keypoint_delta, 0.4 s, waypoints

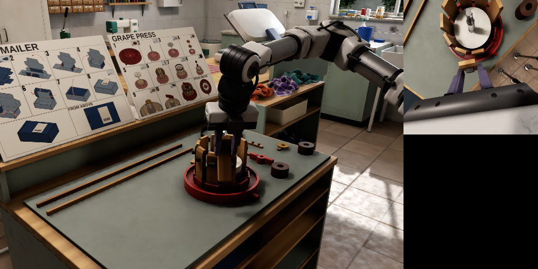R 63 359 797, -7 97 25, 98 3 19, 31. Base. Camera 1412, 1 37 93, 100 -2 0

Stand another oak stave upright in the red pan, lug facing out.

R605525514464473529395471538 B500500500
